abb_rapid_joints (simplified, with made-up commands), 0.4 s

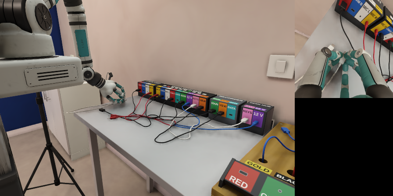R joints -46 51 123 59 -44 101, 509 247 43, 72 -11 -68, -35 -91 -22, 18, tips 0 -17 143, 13 -5 142, 8 11 142, -7 18 144, -17 -10 144. Torso joints 807. Base. Camera -31 -608 350, 62 72 -29, 75 -66 -3
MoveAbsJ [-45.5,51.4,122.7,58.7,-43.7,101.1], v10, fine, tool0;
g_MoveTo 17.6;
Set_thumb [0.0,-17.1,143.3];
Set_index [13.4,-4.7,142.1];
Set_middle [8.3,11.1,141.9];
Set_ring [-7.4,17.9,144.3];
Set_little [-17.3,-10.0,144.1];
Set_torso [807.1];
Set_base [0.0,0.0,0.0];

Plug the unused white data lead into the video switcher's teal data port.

MoveAbsJ [-42.1,36.1,131.8,59.3,-39.7,93.7], v300, fine, tool0;
g_MoveTo 2.9;
Set_thumb [0.0,-17.3,143.4];
Set_index [12.9,-4.5,141.4];
Set_middle [8.1,10.8,141.7];
Set_ring [-7.7,10.4,141.6];
Set_little [-13.2,-3.9,141.5];
